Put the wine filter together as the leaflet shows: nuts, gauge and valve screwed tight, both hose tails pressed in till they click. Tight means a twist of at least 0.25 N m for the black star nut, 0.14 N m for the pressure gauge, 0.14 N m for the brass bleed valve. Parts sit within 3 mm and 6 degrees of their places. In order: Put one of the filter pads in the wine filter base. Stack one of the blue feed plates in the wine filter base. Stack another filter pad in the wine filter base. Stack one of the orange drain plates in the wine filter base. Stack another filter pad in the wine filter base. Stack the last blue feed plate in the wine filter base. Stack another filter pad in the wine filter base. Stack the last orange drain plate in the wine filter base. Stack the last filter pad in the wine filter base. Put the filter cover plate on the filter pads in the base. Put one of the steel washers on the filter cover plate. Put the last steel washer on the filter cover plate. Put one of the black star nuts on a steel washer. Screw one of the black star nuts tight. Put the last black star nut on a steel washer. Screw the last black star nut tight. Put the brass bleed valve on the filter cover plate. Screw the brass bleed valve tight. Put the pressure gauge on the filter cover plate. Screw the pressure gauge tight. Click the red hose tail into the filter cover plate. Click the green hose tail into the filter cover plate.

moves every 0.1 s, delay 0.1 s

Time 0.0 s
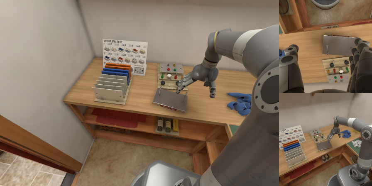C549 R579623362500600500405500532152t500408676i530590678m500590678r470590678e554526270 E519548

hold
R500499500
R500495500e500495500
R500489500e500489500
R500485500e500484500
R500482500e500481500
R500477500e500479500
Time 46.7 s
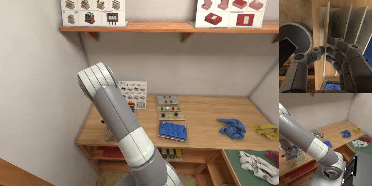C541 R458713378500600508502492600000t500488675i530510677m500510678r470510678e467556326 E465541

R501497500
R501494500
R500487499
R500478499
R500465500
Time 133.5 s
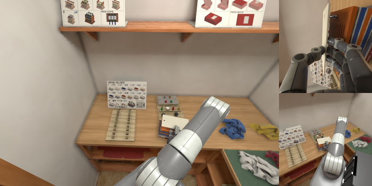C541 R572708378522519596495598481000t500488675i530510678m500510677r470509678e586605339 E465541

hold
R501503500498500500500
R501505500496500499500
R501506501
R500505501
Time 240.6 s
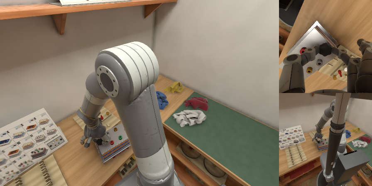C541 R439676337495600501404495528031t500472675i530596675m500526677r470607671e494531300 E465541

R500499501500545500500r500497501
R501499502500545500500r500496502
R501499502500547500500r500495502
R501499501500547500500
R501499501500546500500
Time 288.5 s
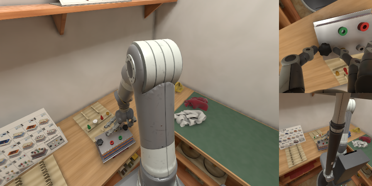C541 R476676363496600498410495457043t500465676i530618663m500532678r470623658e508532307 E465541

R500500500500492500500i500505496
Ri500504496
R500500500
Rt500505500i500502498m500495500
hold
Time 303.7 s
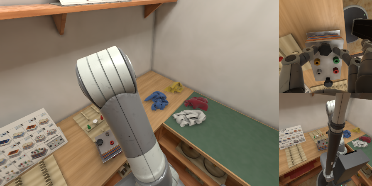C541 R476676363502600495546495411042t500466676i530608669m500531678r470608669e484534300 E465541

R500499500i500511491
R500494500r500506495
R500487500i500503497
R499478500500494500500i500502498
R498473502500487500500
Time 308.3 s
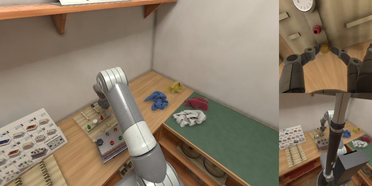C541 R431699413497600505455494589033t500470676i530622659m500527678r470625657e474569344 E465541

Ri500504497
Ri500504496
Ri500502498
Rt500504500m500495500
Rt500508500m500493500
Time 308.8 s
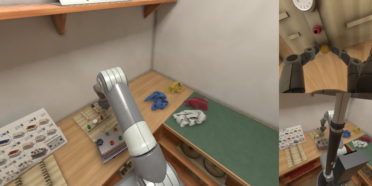C541 R431700413497600505455494589034t500470676i530625657m500528678r470625657e474569344 E465541

Rt500506499i500498502m500492498r500499501
Rt500512496i500493506m500482493r500495504
Rt500519493i500493506m500472488r500492507
Rt500520492i500492506m500472488r500492506
Ri500492506r500492506
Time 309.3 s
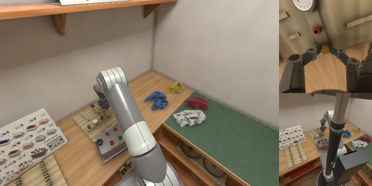C541 R431700413497600505455494589021t500476675i530620661m500520677r470620661e474569344 E465541

R500497500i500492506r500492506
R500494500i500492505r500492505
R500492500i500492505r500492505
R500490500i500492505r500492505
R500486500i500492505r500492505
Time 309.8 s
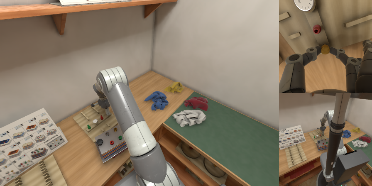C541 R431698413497600505455494589020t500476675i530609669m500520677r470609669e475568344 E465541

R500481500500499500500
R501473499500496500500
R502464497500491500500
R504458492500480500500
R507456486500469499500
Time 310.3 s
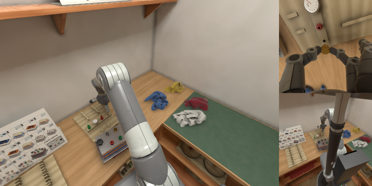C541 R431685413497600505448494585020t500476675i530600675m500520677r470600675e478561340 E465541

R511457480500464499500
R514460475500463499500
R516463471499463499500
R517467468499463499500
R519471465499463499500
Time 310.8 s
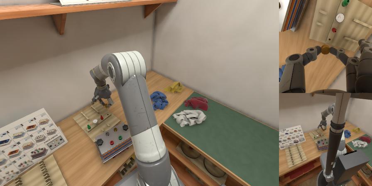C541 R437662401495600504407494535020t500477675i530600675m500520677r470600675e492545329 E465541

R520475463498463499500
R520479462498463499500
R520484462499463499500
R519490463499462499500
R519495465498463499500
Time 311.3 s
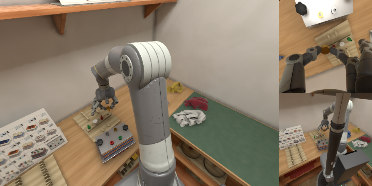C541 R448649381495600500406495465020t500477675i530600675m500520677r470600675e505533311 E465541

R517501469498463499500
R515508472498463499500
R512516477499463500500
R508522483499465500500
R505526490499474500500
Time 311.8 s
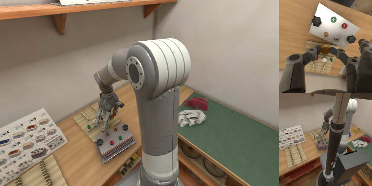C541 R457652364497600496453495412020t500477675i530600675m500520677r470600675e509529301 E465541

R502526495499484500500
R501516498499492500500
R500504500500498500500
hold
hold
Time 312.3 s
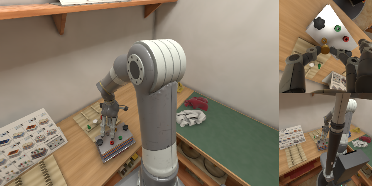C541 R459662361499600494481494402020t500477675i530600675m500520677r470600675e509531306 E465541

R500510500
R500519501
R500519501
R500515500
R500510499
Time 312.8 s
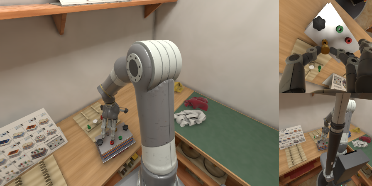C541 R459667362499600494480494402020t500477675i530600675m500520677r470600675e508533310 E465541

R500506500
R500504501
R500503500
R500503499
R500503499
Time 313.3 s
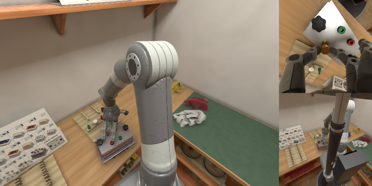C541 R459672362499600494480494402020t500477675i530600675m500520677r470600675e507534313 E465541

R500504500
R500504500
R500503500
hold
hold
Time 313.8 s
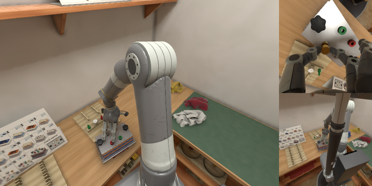C541 R458674362499600494480494402020t500477675i530600675m500520677r470600675e507535315 E465541

hold
R501499500500523500500
R501499500500546500500
R501500500500551500500
R501500500500551500500
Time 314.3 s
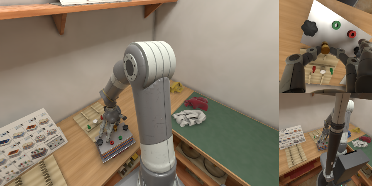C541 R459674362496600495440494421020t500477675i530600675m500520677r470600675e506534313 E465541

R501499500500549500500
R501499500500548500500
R501500500500548500500
R501499500500547500500
R501499500500546500500
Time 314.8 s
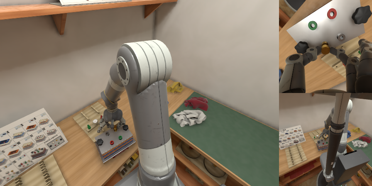C541 R459674362494600500400494503020t500477675i530600675m500520677r470600675e503532308 E465541

R501500499500545500500
R501499499500545500500
R500499499500546499500
R500500499500546499500
R500499500500546500500
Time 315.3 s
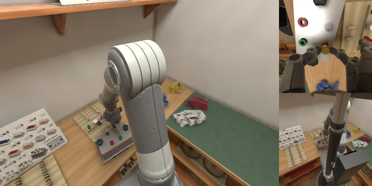C541 R459674361497600504439494579020t500477675i530600675m500520677r470600675e499531304 E465541

R500499500500546500500
R500500500500546500500
R500500500500546500500
R500499500500546500500
R500500500500548500500
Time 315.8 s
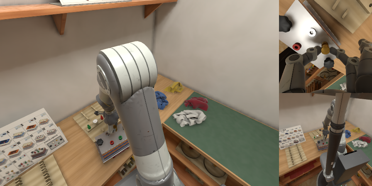C541 R459674361501600505524494597020t500477675i530600675m500520677r470600675e494532301 E465541

R500500500500550500500
R500499500500551499500
R500500500500552499500
R500500500500553500500
R500499500500552500500
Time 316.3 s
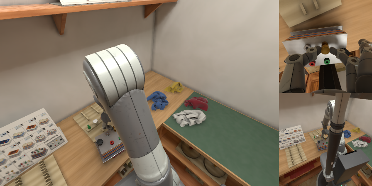C541 R459674361506600502594494533020t500477675i530600675m500520677r470600675e488533300 E465541

R500500501500552500500
R500500501500553500500
R500499501500553500500e493502500
R500500501500552500500
R500500501501552500500
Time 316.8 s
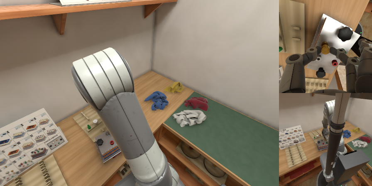C541 R459674361504600496577494436020t500477675i530600675m500520677r470600675e483535300 E465541

R501499500500547500500
R501499500500528500500
hold
R500499500
hold
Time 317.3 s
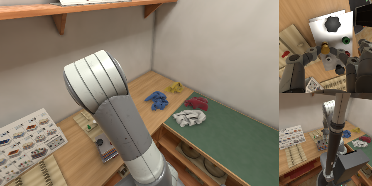C541 R459674361502600494531494405020t500477675i530600675m500520677r470600675e479536298 E465541

R500500500500500500500t500514495i500499500m500481493
Rt500504499i500499500m500494499
Rt500499500i500501500m500501500
Rt500498500i500501500m500502500
Rt500497500m500503500
Rt500496500m500503500
hold
Ri500509494m500502500r500509494
Rt500498500i500517489m500502500r500514491
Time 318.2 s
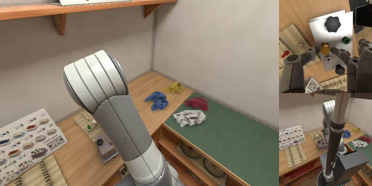C541 R458674361502600494532494405030t500472676i530600675m500525678r470600675e479536298 E465541

Ri500518487m500502500r500515490
R501499500499494500500i500514490r500516489
R501499500497474498500i500509492m500501500r500512491
R500499501496454497500i500506495r500508493
R500500500497446498500
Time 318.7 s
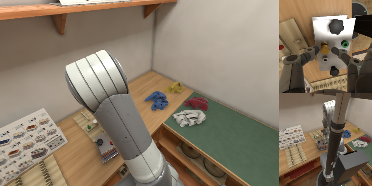C541 R459674361506600493556491418034t500470676i530622660m500527678r470622659e479536299 E465541

R500500500499445499500r500502498
R500500499500445500500i500505496r500503497
R500500499500445500500r500503497
R500500499500446500500i500503497r500505496
R500500499500446500500
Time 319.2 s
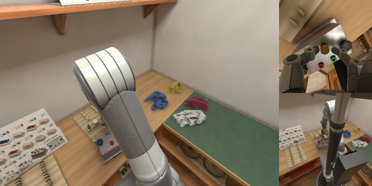C541 R459674361511599501599489511034t500470676i530624657m500527678r470620661e483535300 E465541

R500500500500447500500r500505496
R500500500500448500500r500504497
R501499500500450500500r500501498
R501499500500452501500
R501500499500455501500r500501499
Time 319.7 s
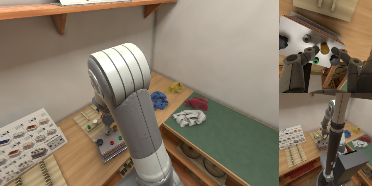C541 R459674362505599510543489590034t500470676i530625657m500527678r470623659e491532299 E465541

R501500500500457500500r500505496
R500500500500458500500r500505496
R500500500500460500500r500502498
R501500500500461500500
R501500500499461500500r500501499
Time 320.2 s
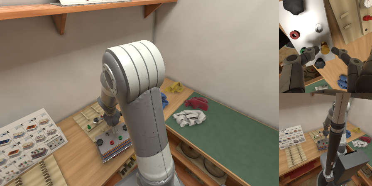C541 R459674361496599511463488592034t500470676i530625657m500527678r470624658e497531300 E465541

R501500501499461500500
R501500501500461500500
R500500500500461500500
R500500500500460500500
R500500501500459500500
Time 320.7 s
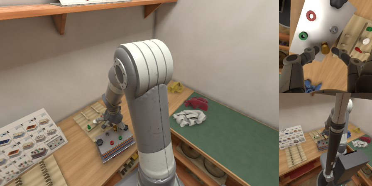C541 R459674361490599505409489541034t500470676i530625657m500527678r470623658e502531304 E465541

R500500501499458500500
R500500501499456500500
R500500500500463500500
R500500500500482500500
hold
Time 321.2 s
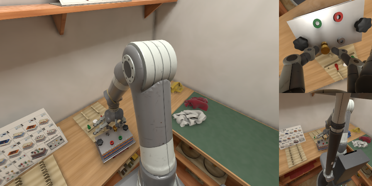C541 R459674361490599497406489469034t500470676i530625657m500527678r470623658e505533309 E465541

hold
hold
R500500500500500500500t500504500m500496500r500501499
hold
Rt500504500m500496500
Rt500504500m500496500r500502498
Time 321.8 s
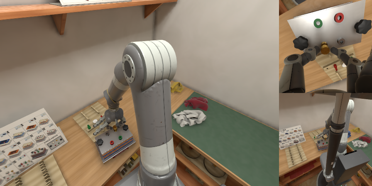C541 R459674361490599496406489468028t500473676i530625657m500524678r470623659e506533310 E465541

Rt500504500m500496500
Rt500503499i500499501m500495499r500502498
Rt500510496i500494505m500485494r500499501
R500500500t500517493i500493506m500475489r500495504
R500500500500509500500t500518493i500492506m500473488r500492506
R500499500500527500500t500519493i500492506m500472488r500491507
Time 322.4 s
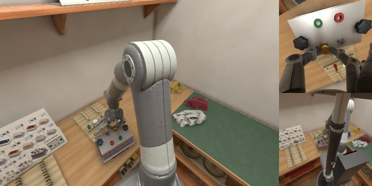C541 R459674361490599496406489469021t500476675i530620661m500520677r470620661e506533310 E465541

R500499500500540501500i500492506r500492506
R500499499500543501500i500492505r500492505
R500499500500542500500i500492505m500473488
R500499500500541500500i500492505r500495503
R500499500500541500500i500492505r500493504
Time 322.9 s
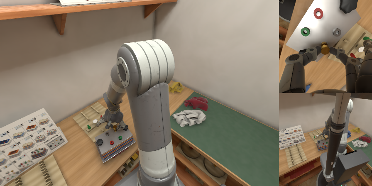C541 R459674361489599504407489536020t500476675i530608669m500520677r470607670e503531305 E465541

R500499500500540500500i500492505
R500499500500540500500i500493504
R500499500500540500500r500497501
R500499500500540500500
R500499500500541500500i500499500r500497501
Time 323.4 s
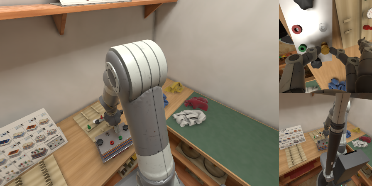C541 R459674361495599510460489591020t500476675i530598676m500520677r470600674e498531301 E465541

R500499500500542499500r500496502
R500499500501543499500
R500499500501545500500i500498500
R500499500500546500500
R500499501500548500500
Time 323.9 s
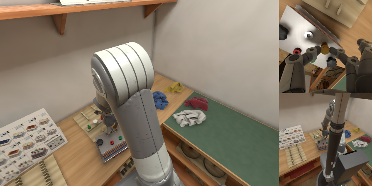C541 R459674361504599510540489591020t500476675i530596676m500520677r470595676e492532299 E465541

R500499501500551500500
R500499501500553500500
R501499501500555500500e489505503
R501499501501556500500
R501499500500556499500
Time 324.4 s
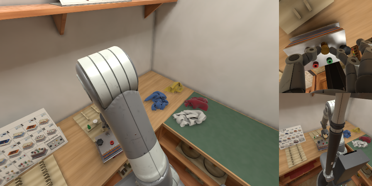C541 R459674361511599502596489526020t500476675i530594676m500520677r470595677e484534300 E465541

R501499500500556500500
R501500501500556500500t500518493m500474489
R501499500500556500500
R501499500500556500500
R501500500500543500500
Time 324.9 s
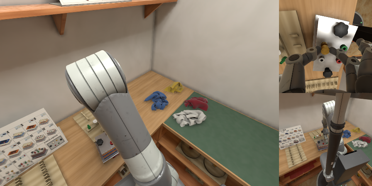C541 R459674361506599491558489419020t500476675i530594676m500520677r470595677e478537301 E465541

R501499500500519500500m500475489
hold
Rt500517494m500476490
hold
Rt500509497m500487495
Rt500500499m500499500
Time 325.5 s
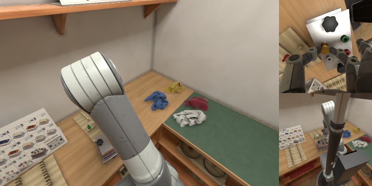C541 R459674361503599489524489403021t500476675i530594676m500520677r470595677e477537300 E465541

Rt500499500m500501500
Rt500497500m500502500
R500500500t500497500m500503500
Rt500496500i500502499m500504500r500502499
Rt500498500i500504498m500504500r500504498
Ri500514493m500503500r500516491
Rt500499500i500522488m500502500r500517490
Ri500520488m500502500r500516490
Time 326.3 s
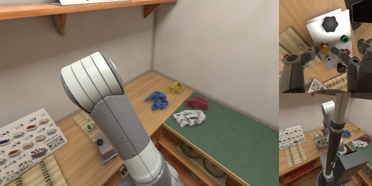C541 R459674362503599489524489403032t500471676i530600673m500526678r470600674e477537300 E465541

R500500500500488500500i500514489r500515489
R500500500500466500500i500508493r500512491
R500500500500452500500i500506495
R500500500500448500500r500504497
R500500500500447500500
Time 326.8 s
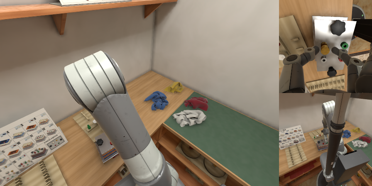C541 R459674361507599491563489423034t500470676i530623658m500528678r470623658e478537301 E465541

R500500499500447500500
R500499499500447500500
R500499499500448500500r500502498
R500500499500448500500
R500500500501447500500
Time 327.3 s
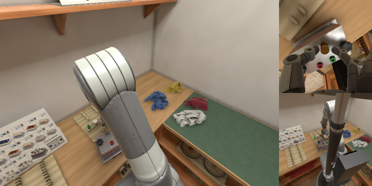C541 R459674361511599501598489515034t500470676i530624657m500528678r470623659e484534300 E465541

R500500500500448500500
R500499499500450500500
R501500500500451500500
R501500500500454500500
R501500500500456500500
